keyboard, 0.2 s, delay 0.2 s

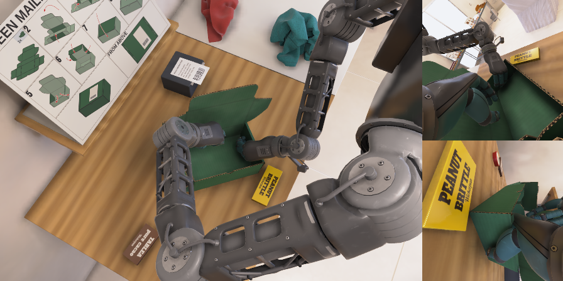R 73 1114 503, -27 72 64, -93 -2 -36, 4, tips 17 36 124, 20 55 124, 4 54 124, -12 53 120. L -50 1011 466, -14 95 28, -95 -5 -30, 21, tips 15 -28 124, 24 -65 125, 7 -64 125, -10 -40 66. Base. Camera 1138, -4 91 42, 100 4 0

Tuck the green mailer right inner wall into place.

R> x4 L> d25 f7 w10 i1 e1 l5 x1
